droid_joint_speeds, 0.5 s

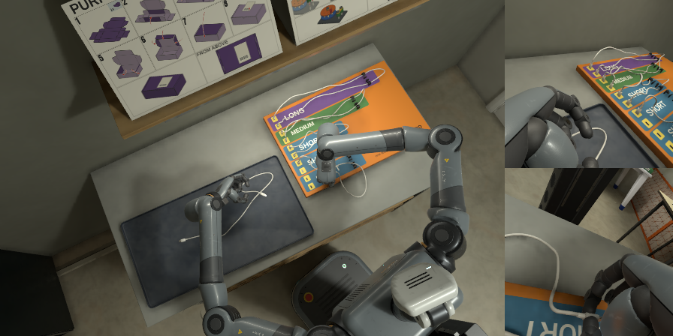R joints 65 66 -76 104 117 -76 -97, 470 -193 38, 7 -5 -100, -76 64 -9, 0, tips 18 37 107, 24 52 108, 6 45 63, -14 43 56. L joints 57 52 -54 80 119 -59 8, 599 77 117, -54 -55 -64, -80 58 18, 11, tips 17 -27 107, 26 -65 109, 6 -44 75, -13 -40 67. Torso joints 649. Base. Camera 286 218 1508, 25 -14 -96, -63 -77 -5

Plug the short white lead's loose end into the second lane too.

[-0.03, -0.01, -0.02, 0.05, 0.02, 0.12, 0.11, 1.00, -0.009, -0.023, 0.011, 0.002, 0.025, 0.020, 0.000, 0.000, 0.000, 0.000, 0.000, 0.000, 0.00, 0.00, 0.00, 0.00, 0.00, 0.00, 0.00, 0.89, 0.000, 0.000, 0.000, 0.000, 0.000, 0.000, 0.000, 0.000, 0.000, 0.000, 0.000, 0.000, 0.000, 0.000, 0.000, 0.000]
